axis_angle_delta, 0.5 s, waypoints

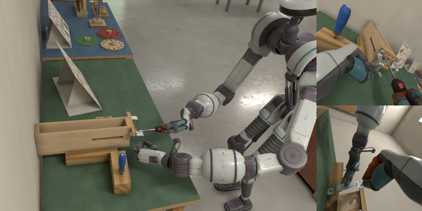R 759 203 968, 98 16 -14, -6 85 52, 35, tips 27 31 154, 30 87 155, 5 85 154. L 864 225 891, 2 -94 -35, -99 -8 13, 2, tips 20 -41 153, 29 -62 154, 5 -65 153. Base. Camera 1146 1197 1888, -26 -76 -60, -97 23 13

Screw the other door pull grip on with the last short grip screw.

right position: -0.2 -0.1 0.2; rotation: 0.31 -0.62 -0.72 0.2; gripper: 2.0; thumb: -0.2 2.8 -0.8; index: -0.1 -2.0 -0.5; middle: 0.1 -0.7 -0.2
left position: 0.0 0.0 0.0; rotation: 0.80 -0.59 0.05 0.5; gripper: 0.0; thumb: 0.5 -2.4 -0.8; index: 0.0 1.4 -0.6; middle: 0.1 0.7 -0.3
base: 0.0 0.0 0.0
